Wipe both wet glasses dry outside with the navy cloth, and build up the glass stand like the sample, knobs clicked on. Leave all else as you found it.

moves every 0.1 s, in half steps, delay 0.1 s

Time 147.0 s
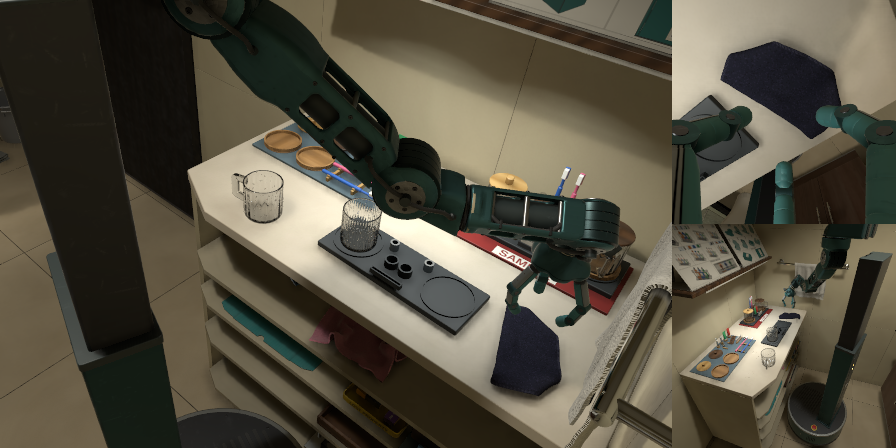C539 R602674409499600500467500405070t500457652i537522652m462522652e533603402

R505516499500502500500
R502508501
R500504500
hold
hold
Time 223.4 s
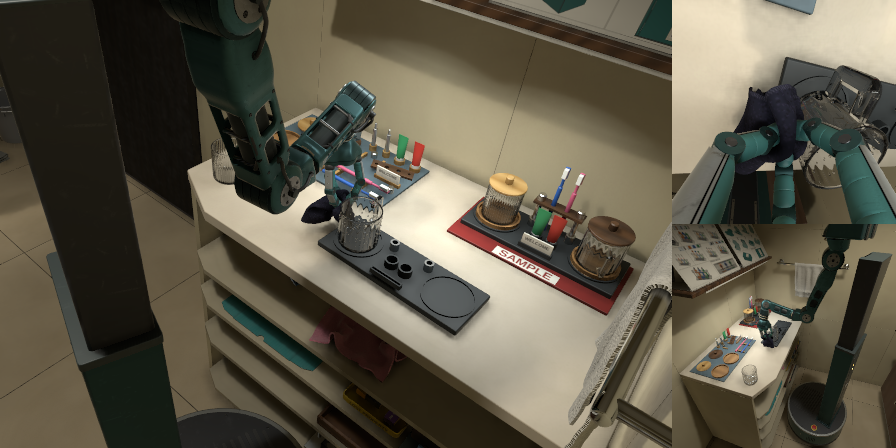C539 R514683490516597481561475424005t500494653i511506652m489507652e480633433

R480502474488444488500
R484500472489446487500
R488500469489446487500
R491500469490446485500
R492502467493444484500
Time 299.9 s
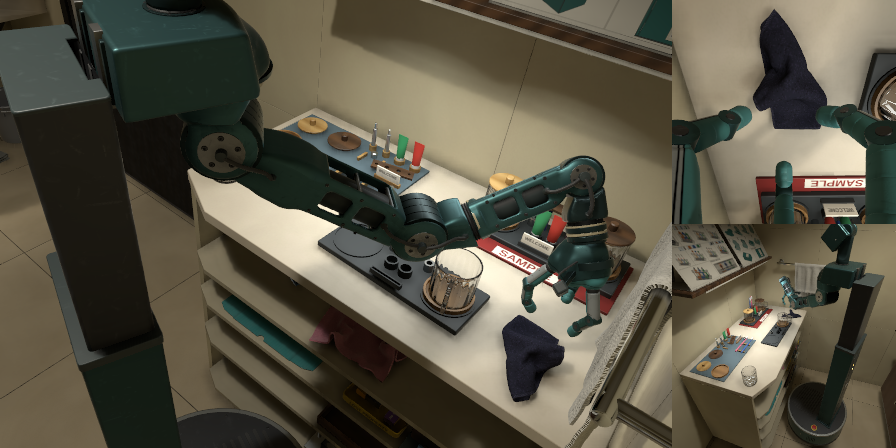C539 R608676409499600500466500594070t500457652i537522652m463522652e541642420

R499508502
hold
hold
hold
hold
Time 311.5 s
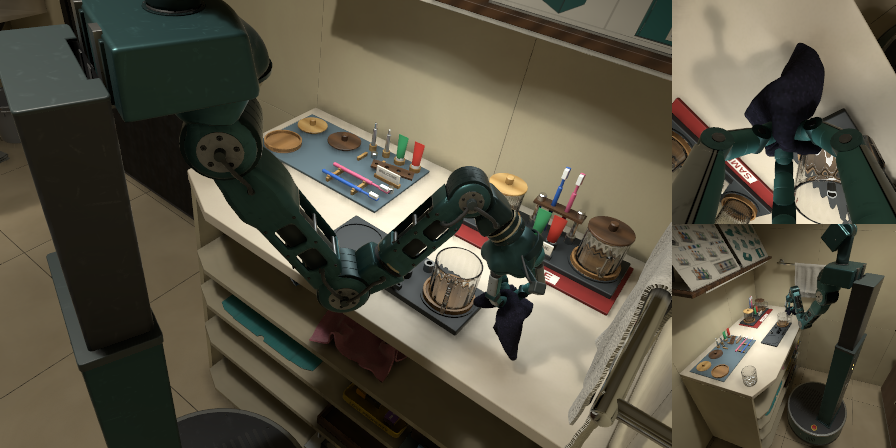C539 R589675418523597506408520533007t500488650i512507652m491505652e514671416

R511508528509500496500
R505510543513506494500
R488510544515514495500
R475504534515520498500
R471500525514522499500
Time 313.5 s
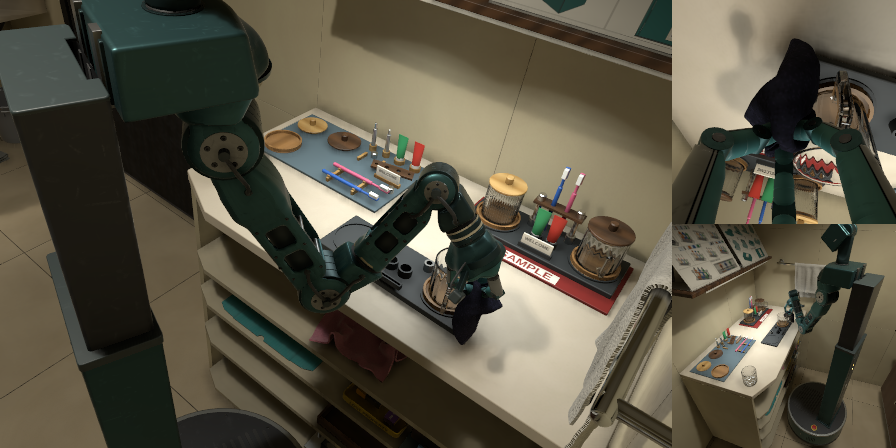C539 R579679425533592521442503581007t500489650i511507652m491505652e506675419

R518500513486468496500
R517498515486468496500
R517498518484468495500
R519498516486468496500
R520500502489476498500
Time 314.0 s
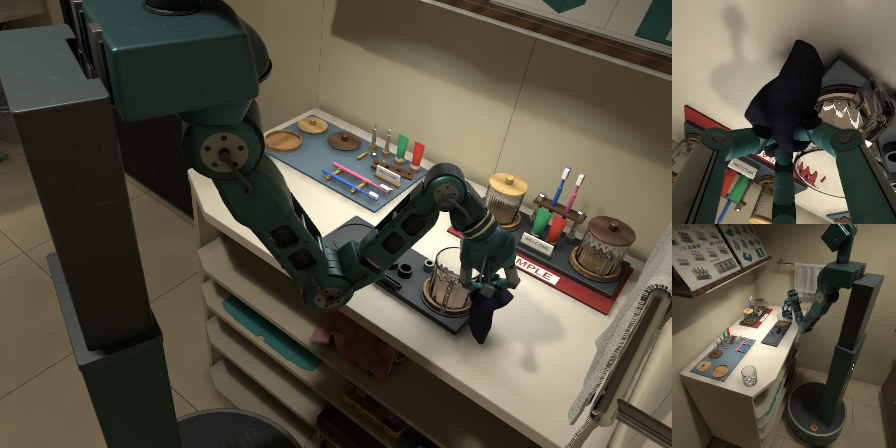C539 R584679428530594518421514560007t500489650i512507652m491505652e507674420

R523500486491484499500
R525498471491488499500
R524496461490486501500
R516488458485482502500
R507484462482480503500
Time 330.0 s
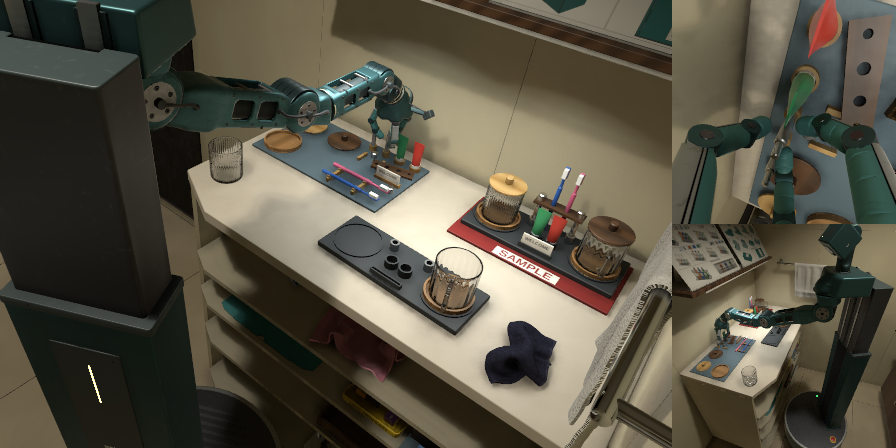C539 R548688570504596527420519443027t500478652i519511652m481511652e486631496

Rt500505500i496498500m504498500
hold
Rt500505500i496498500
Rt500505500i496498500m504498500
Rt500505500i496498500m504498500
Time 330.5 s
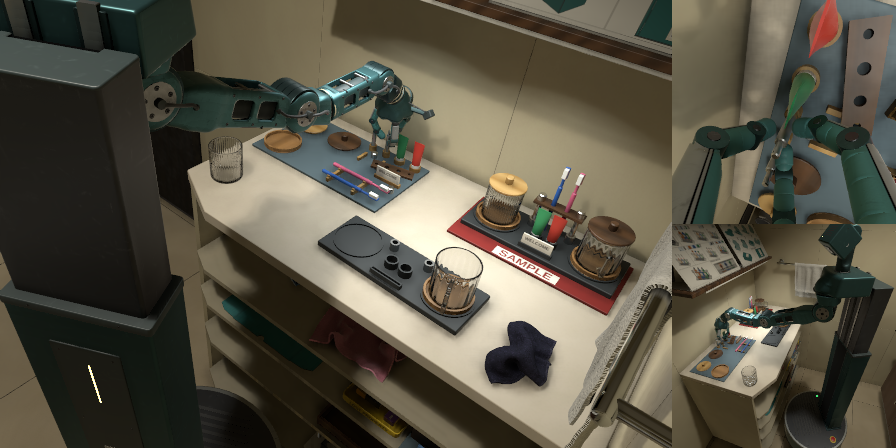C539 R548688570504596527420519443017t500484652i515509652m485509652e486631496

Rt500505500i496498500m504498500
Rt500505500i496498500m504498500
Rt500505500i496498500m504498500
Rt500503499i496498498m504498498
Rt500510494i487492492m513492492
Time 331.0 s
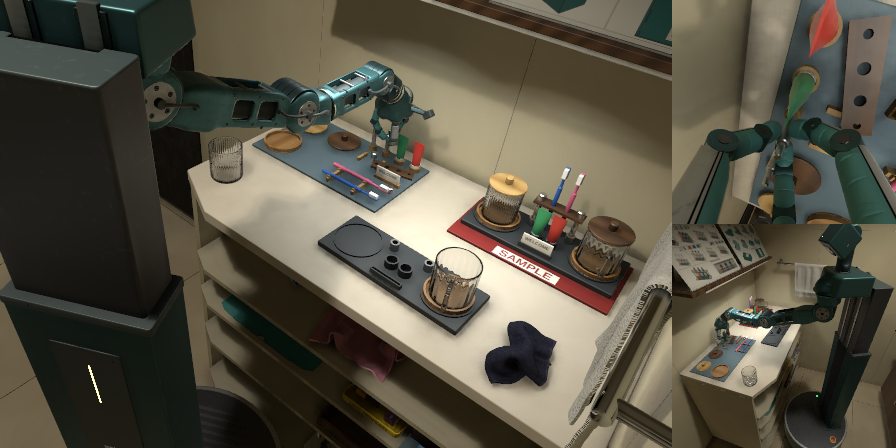C539 R548687570504596527420519443009t500489653i512507653m488507653e486631496

Rt500516489i479488484m521488484
Rt500518488i477487483m523487483
R500496500t500517490
R500490500m522487485
R500472500
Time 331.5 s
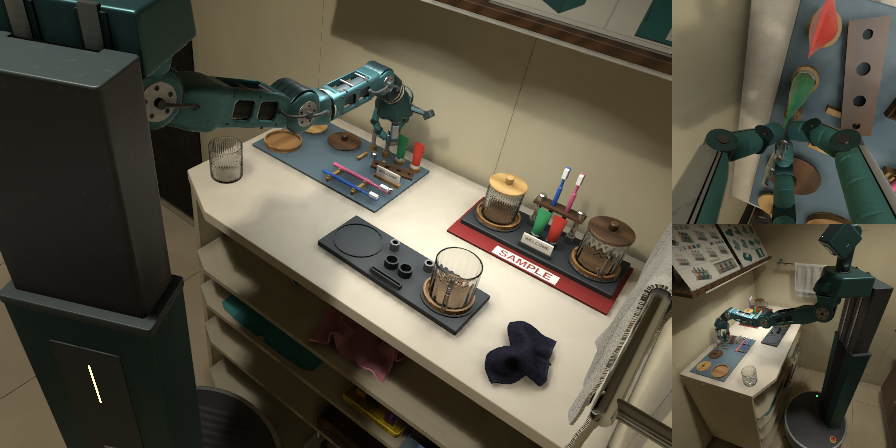C539 R548687570504596527420519443006t500490651i510506651m489506651e486632496

R500446500i478488485
R502434481500506498500
R507438445498514500500
R509454410498520500500
R514468386498524502500
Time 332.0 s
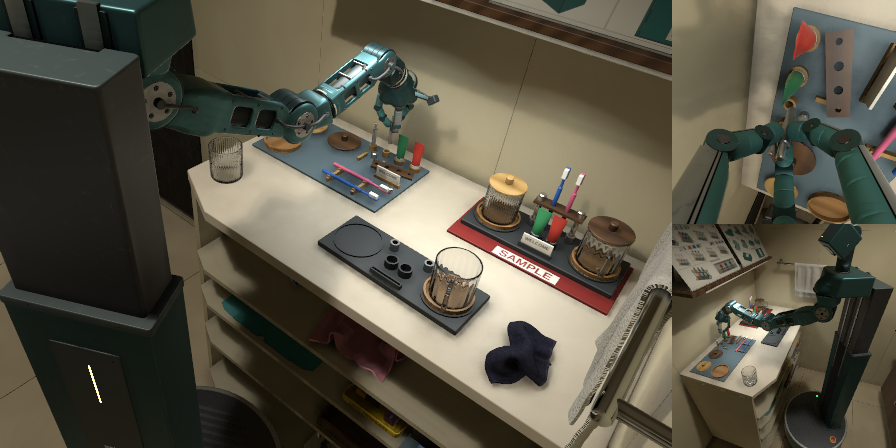C539 R549673560507596527416520450006t500490651i510506651m489506651e485640492

R516486376497526503500
R517492371497528503500
R517496371497528503500
R517498373497530503500
R517500371495530503500
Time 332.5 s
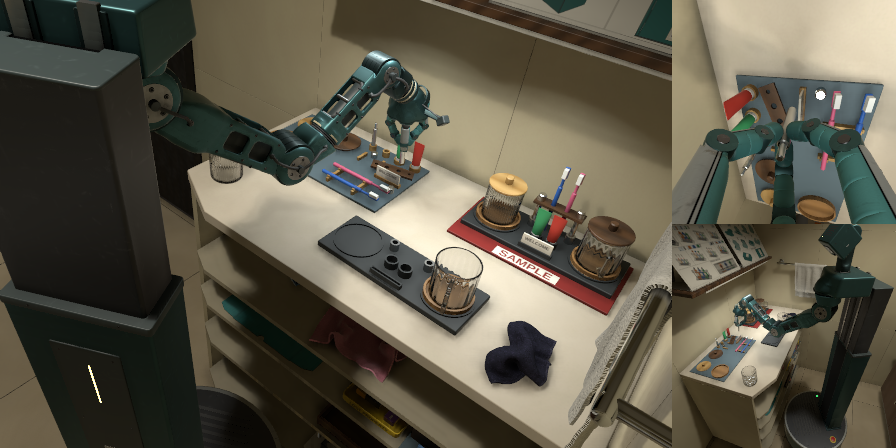C539 R553670528512597523406518472006t500490651i510506651m489506651e485654477

R517502371495528503500
R517502373497528503500
R517504373496528501500
R516506374497528503500
R516508374497528503500
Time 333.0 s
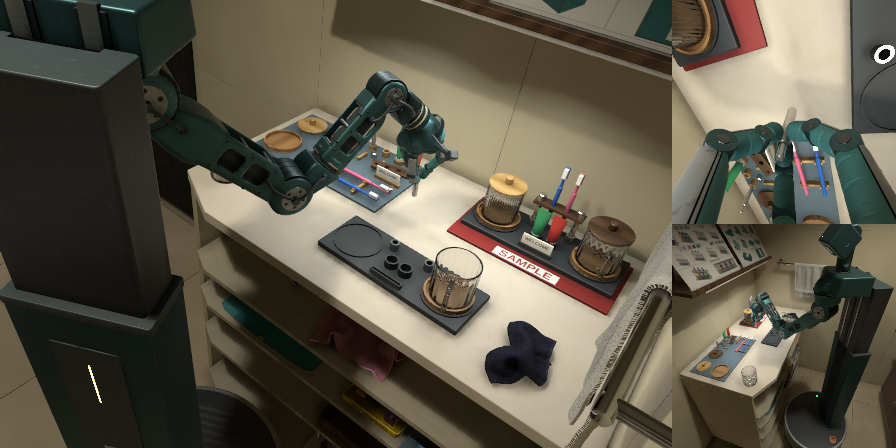C539 R558671495515597517401516496006t500490651i510506651m489506651e486660464

R518510375497530503500
R518514375497528503500
R514516386497526503500
R512518403496522501500
R509522430498516500500
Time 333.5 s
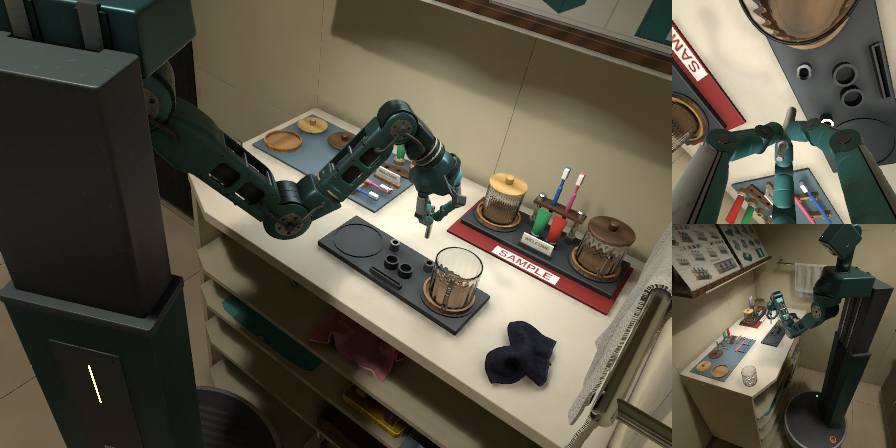C539 R561674464516598511403514520006t500490651i510506651m489506651e486664451

R505520458498510500500
R502518479
R501512494
R500508498
hold
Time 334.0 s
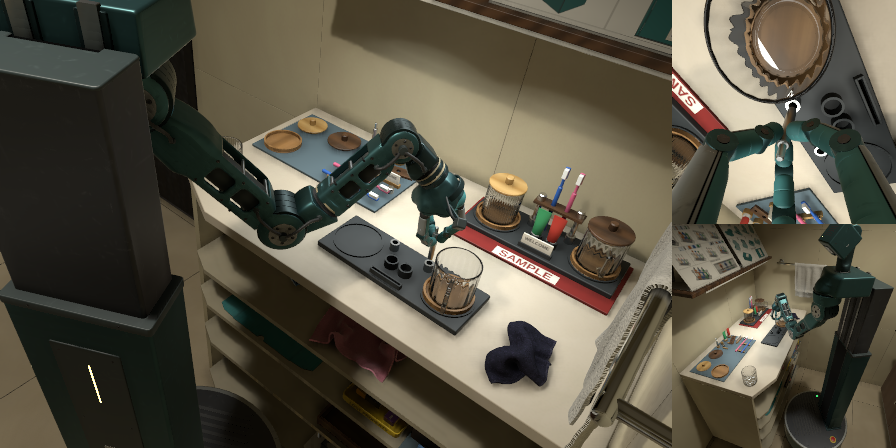C539 R562678458517598510404514524006t500490651i510506651m489506651e485665448

R500500500
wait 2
R500500502502502502500
R502500500509502502500
R503502497513500503500
R502506498513498503500
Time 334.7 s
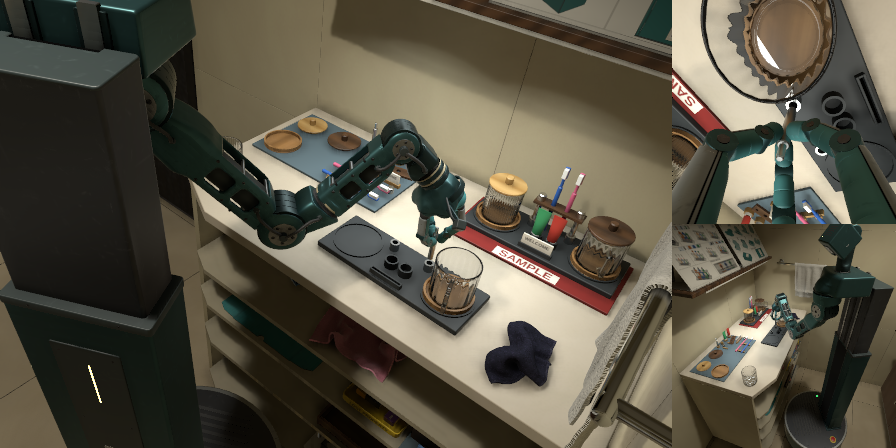C539 R562678458516598512404513525006t500490651i510506651m489506651e485665448

R502510500509500504500
R500512500
R500512502502500500500
R500512502
R500512500
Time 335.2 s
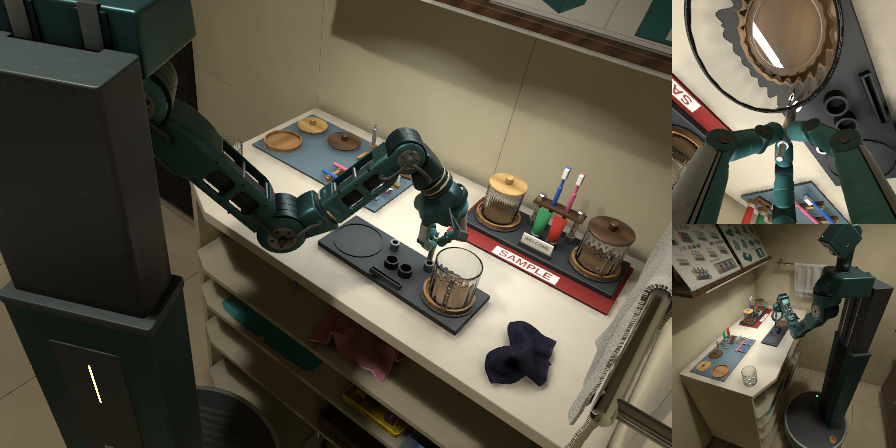C539 R563681458514597519404509525006t500490651i510506651m489506651e485666445

R500512500t500516491i478489485m523488484
R498516500i478489485m523488484
R500500500i478489485m523488484
Ri478489485m522488485
Ri478489485m522488484
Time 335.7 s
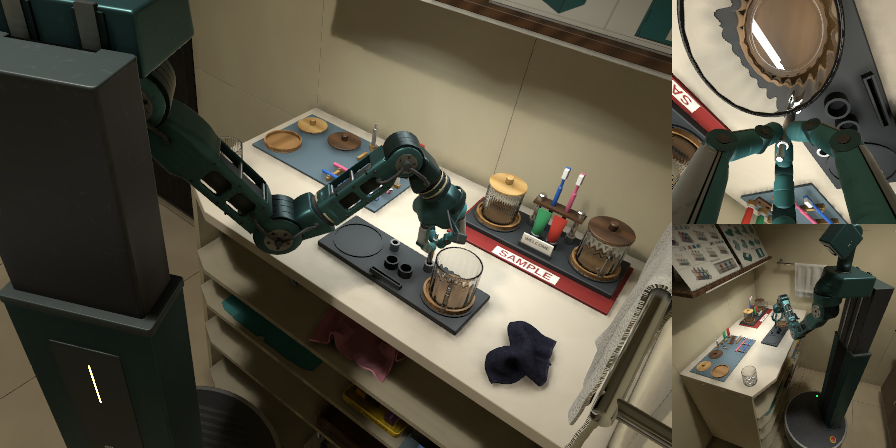C539 R563681458514597519404509525006t500490651i510506651m490506651e485666445

Ri478489485m523488484
Ri478489485m523488484
Ri478489485m523488484
R500500502i478489485m523488484
R500496502i478489485m523488484
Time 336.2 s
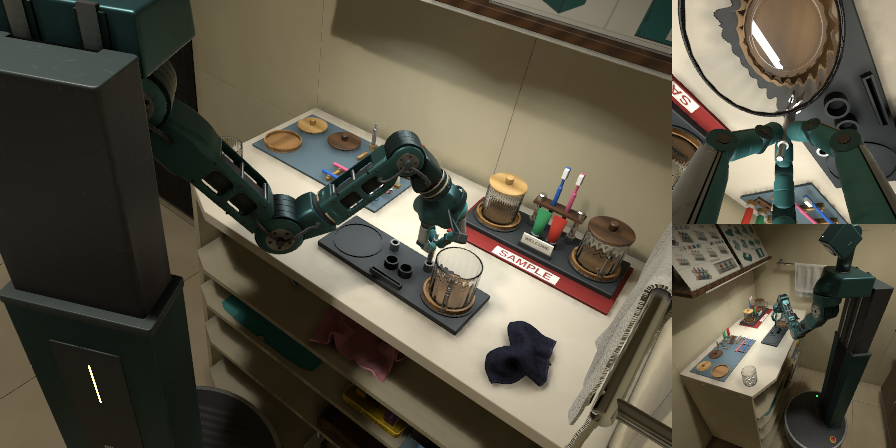C539 R563682458514597519404509525006t500490651i510506651m490506651e485666445

R498492500i478489485m523488484
R498492500504500501500i478489485m523488484
R498496500508500500500i478489485m523488484
R498502500508498500500i478489485m523488484
R498508498506498501500i478489485m523488484
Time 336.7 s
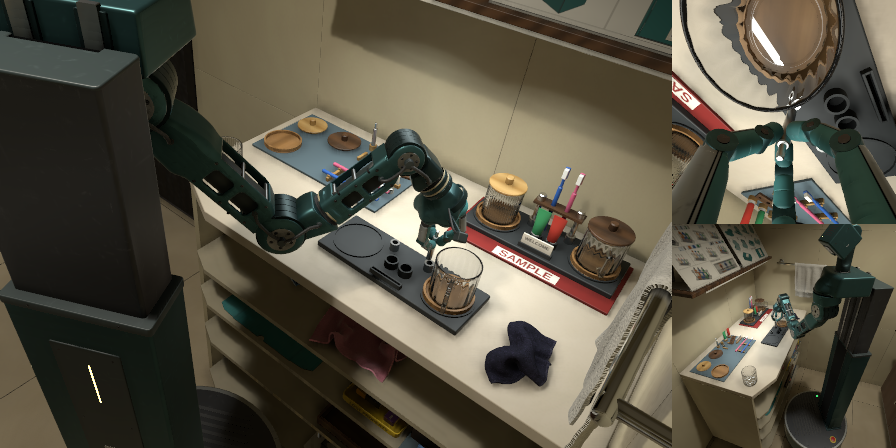C539 R562681459514596523404508526006t500490651i510506651m490506651e485666444

R500510498i478489485m523488484
R500510500i478489485m523488484
R498512500i478489485m523488485
R498516500i478489485m523488485
R500500502i478489485m523488484
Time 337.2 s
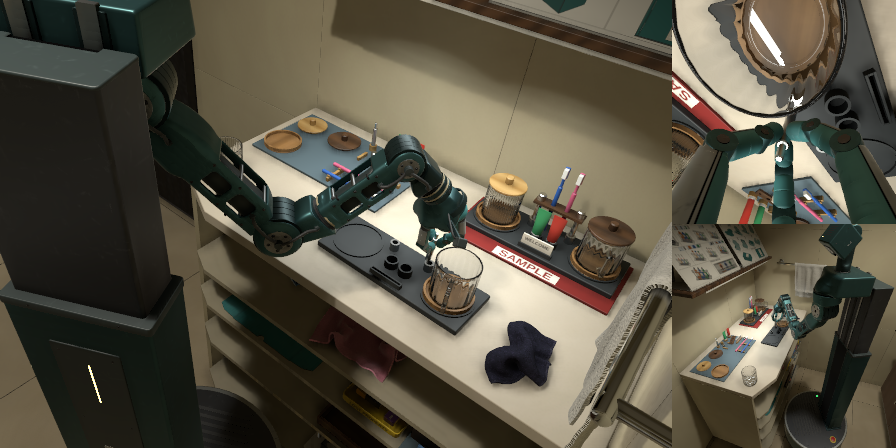C539 R562682458514596525403507525006t500490651i510506651m490506651e484666444

Ri478489485m523488484
Ri478489485m523488484
Ri478489485m523488484
Ri478489485m523488484
Ri478489485m523488484
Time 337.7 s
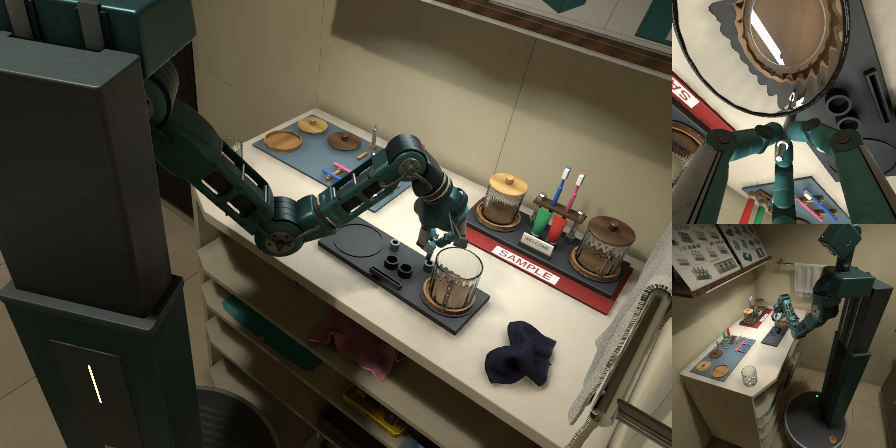C539 R562682459513596525403507525006t500490651i510506651m490506651e485666444

R500502500i478489485m523488484
R500504500i478489485m523488484
R498506500i478489485m523488484
R498508500i478489485m523488484
Ri478489485m523488484
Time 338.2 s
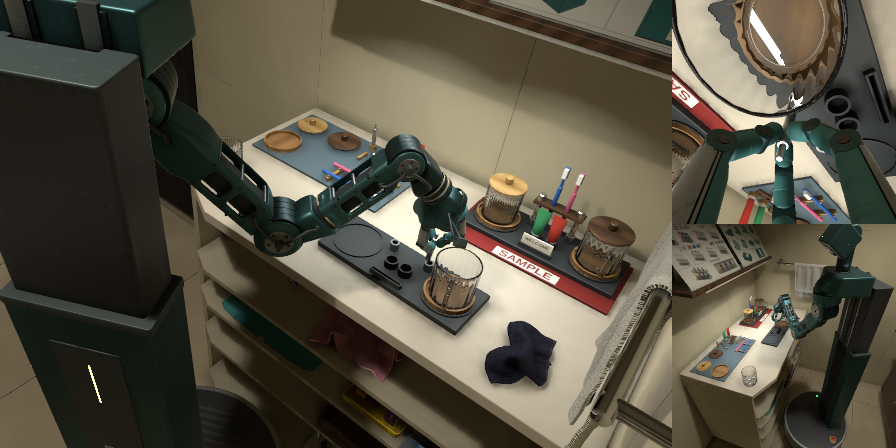C539 R562682458513596525403507525006t500490651i510506651m490506651e484666444

Ri478489485m523488484
R500504502i478489485m523488484
R500504500i478489485m523488484
Ri477489485m523488484
R498502500i478489485m523488484
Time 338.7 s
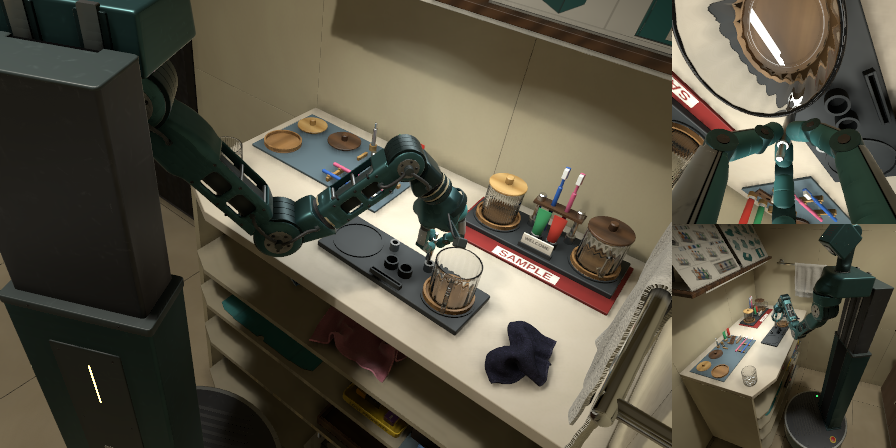C539 R562682458513596525403507525006t500490651i510506651m490506651e484666444

R497502503i477489485m523488484
Ri477489485m523488484
R500500502i477489485m523488484
R502500502i477489485m523488484
R502504502i477489485m523488484
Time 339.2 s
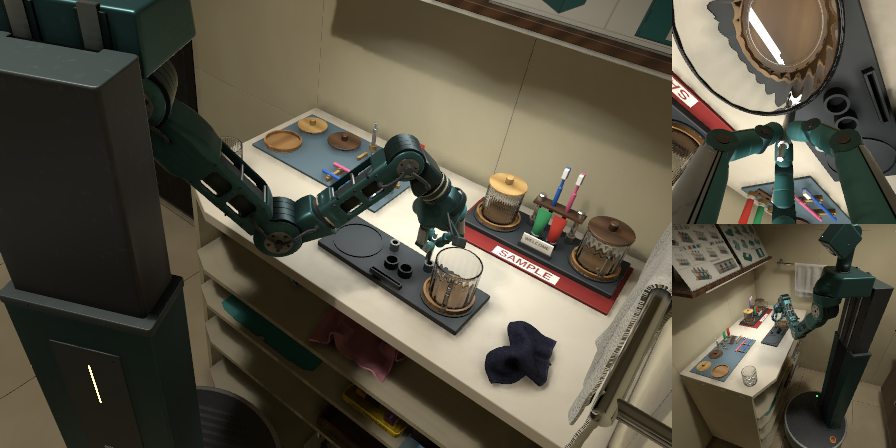C539 R562681459513596525403507525006t500490651i510506652m490506651e484666444

Ri477489485m523488484
R500506502i477489485m523488484
R498508500i477489485m523488484
Ri477489485m523488484
R500506502i477489485m523488484
R504504501i477489485m523488484
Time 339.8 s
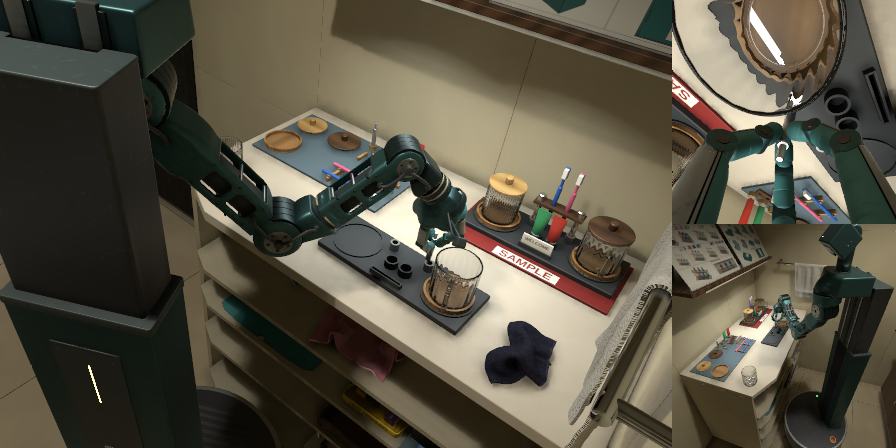C539 R562682459514596525403507525006t500490651i510506651m490506651e484666444

R504504499i477489485m523488484
R502504498i477489485m523488484
R500502498i477489485m523488484
R498502498i477489485m523488484
R500500498i477489484m523488484
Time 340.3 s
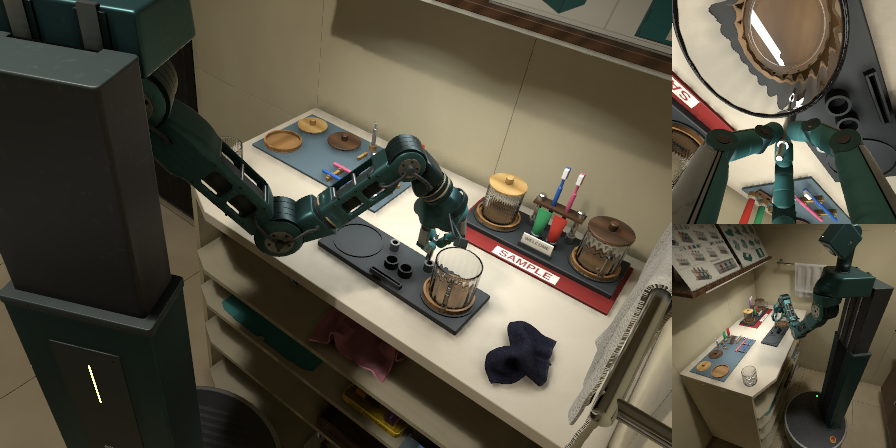C539 R563682458513596525403507525006t500490651i510506652m490506651e485666444

R497498497i477489484m523488484
R498500498i477489484m523488484
R500504500i477489484m523488484
R500506500i477489484m523488484
R500508500i477490485m523488484
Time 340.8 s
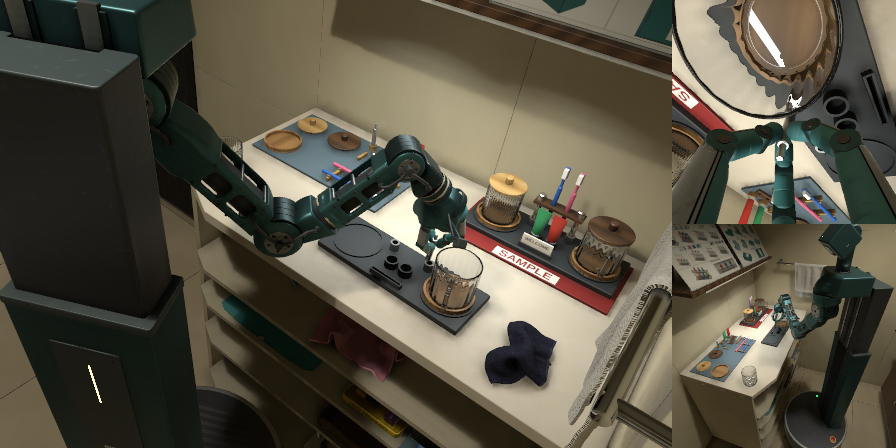C539 R562682458513596525403507525006t500490651i510506651m490506651e484666444

R500510502i477490485m523489484
R498508502i477490485m523489485
R497506503i477490485m523489485
R498506502i477490485m523489485
R500506502i477490485m523489485
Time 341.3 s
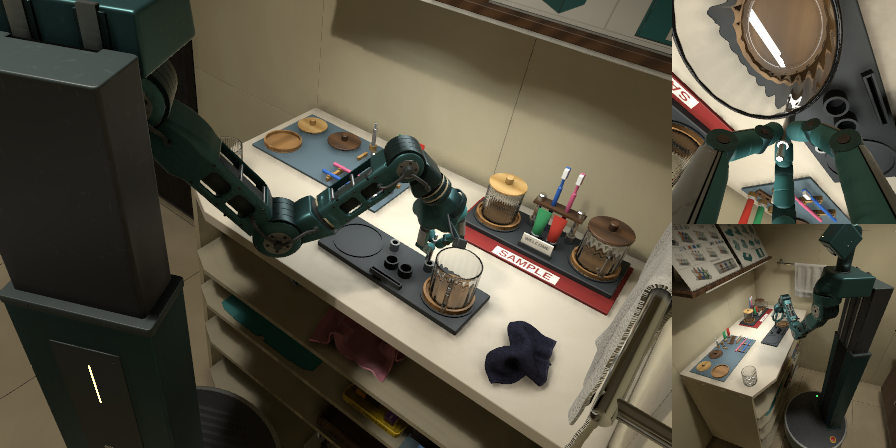C539 R562682458514596525403507525006t500490651i510506651m490506651e484666444

Ri477490485m523489485
R500508500i477490485m523489485
R500510500i477490485m523489484
R498510502i477490485m523489484
R495506505i477490485m523489485
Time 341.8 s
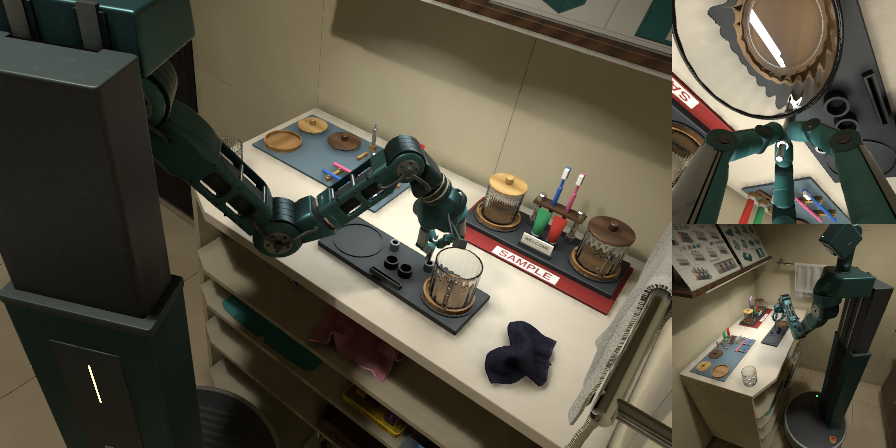C539 R562682458514596525403507525006t500490651i510506651m490506651e484666444

R498506502i477490485m523489485
Ri477490484m523489484
R502508500i477490484m523489484
R500510500i477490485m523489484
Ri477490485m523489484
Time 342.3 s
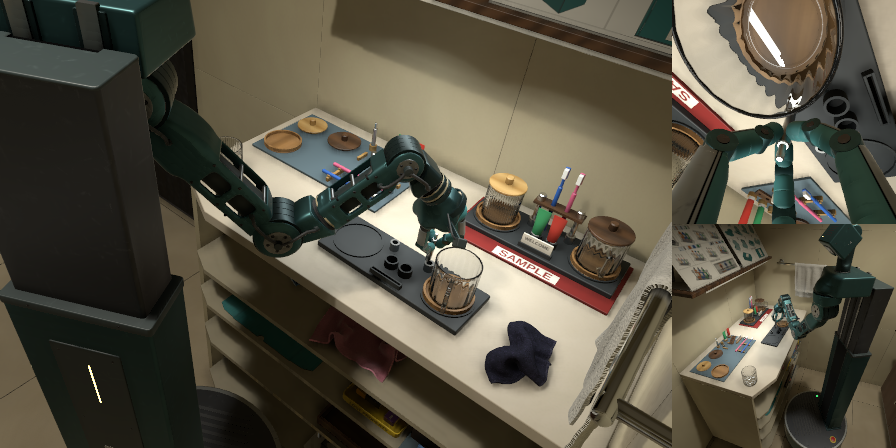C539 R562682458514596525403507525006t500490651i510506651m490506651e484666444

R498508502i477490485m523489484
R497506507i477490485m523489485
R498506509i477490485m523489485
R498506509i477490485m523489484
R499504506i477490485m523489484
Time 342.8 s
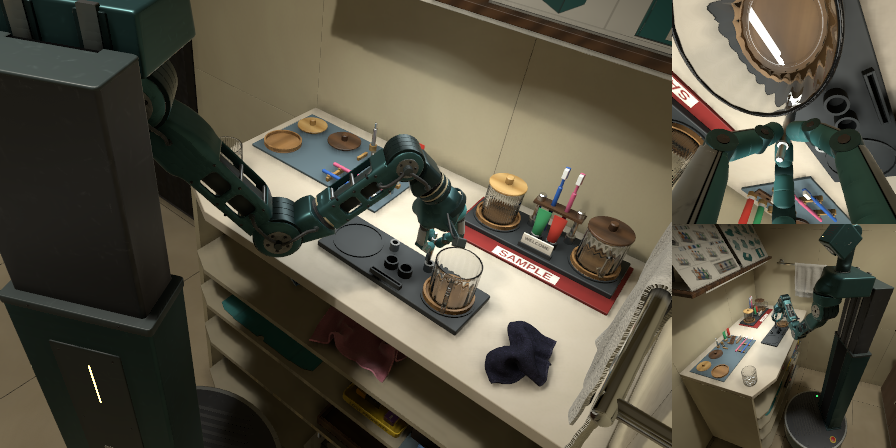C539 R562682459514596525403507525006t500490651i510506651m489506651e484666444

R501504504i477490485m523489484
R502502502i477490485m523489484
R504500499i477490485m523488484
R504502501i477490485m523489484
R504500499i477490485m523489484
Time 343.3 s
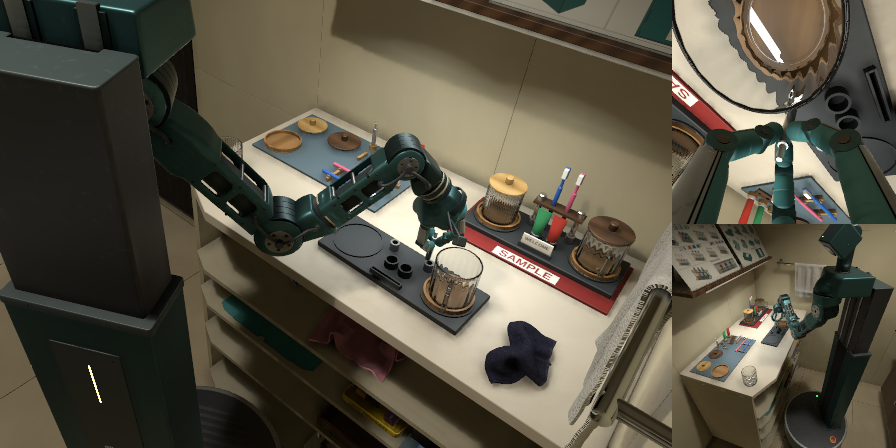C539 R563681459513596525403507525006t500490651i510506651m489506651e485666444

R502500498i477490485m523489484
R502502498i477490485m523489484
R502504500i477490485m523489484
R500508500i477490485m523489484
Ri477490485m523489484
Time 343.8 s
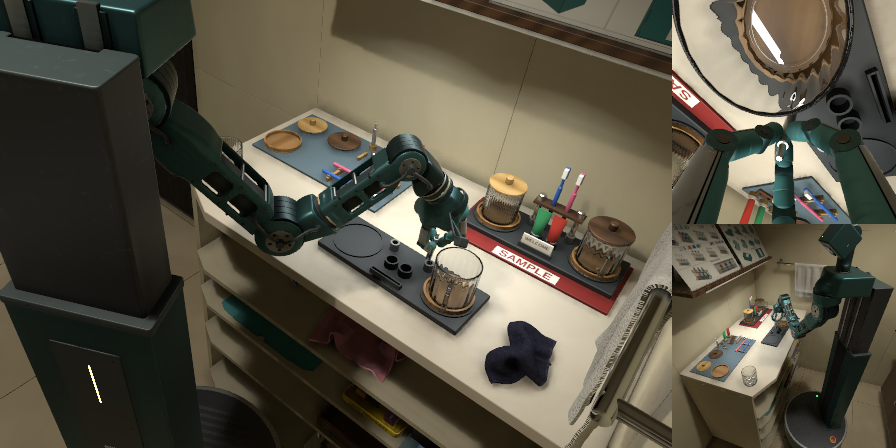C539 R563682459513596525403507525006t500490651i510506651m490506651e485666444

Ri477490485m523489484
Ri477490485m523489484
R500504500i477490485m523489484
R500504498i477490485m523489485
R502504500i477490485m523489485
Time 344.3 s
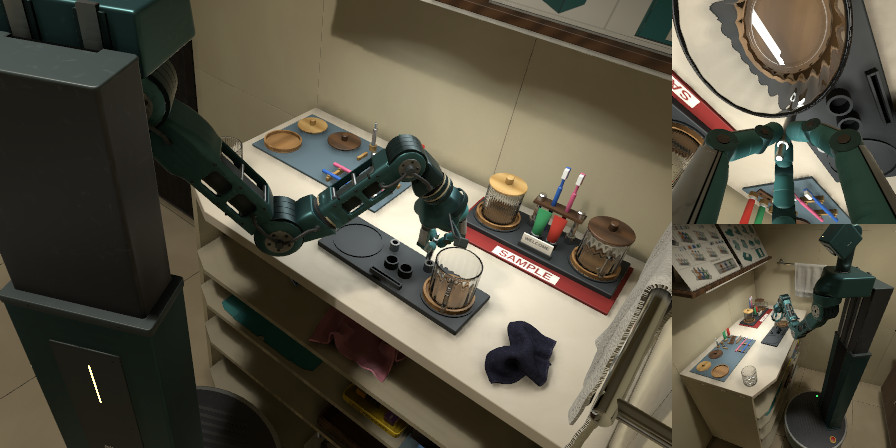C539 R563682459513596525403507525006t500490651i510506651m490506651e485666444

R502502498i477490485m523489485
R500502498i477490485m523489485
R498500498i477490485m523489485
R497500497i477490485m523489485
R500502498i477490485m523489485
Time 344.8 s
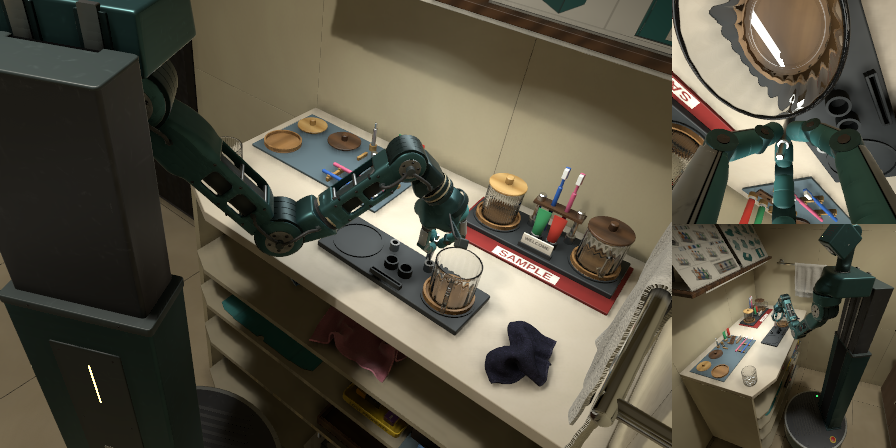C539 R563682458513596525403507525006t500490651i510506651m490506651e485666444

R500504500i477490484m523489484
R500506500i477490484m523489484
Ri477490485m523489485
R500508502i477490485m523489485
Ri477490485m523489485
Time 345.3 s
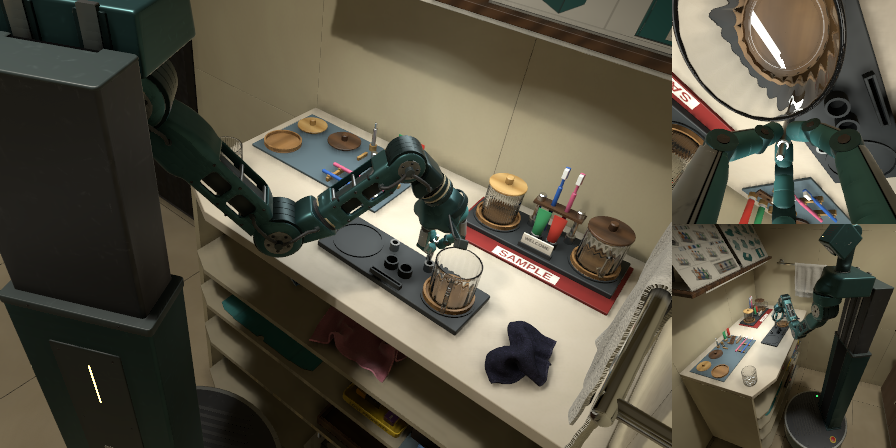C539 R563682458513596525403507525006t500490651i510506651m490506651e484666443

Ri477490485m523489485
R498510500i477490485m523489485
Ri477490485m523489485
Ri477490485m523489485
R500508502i477490485m523489485
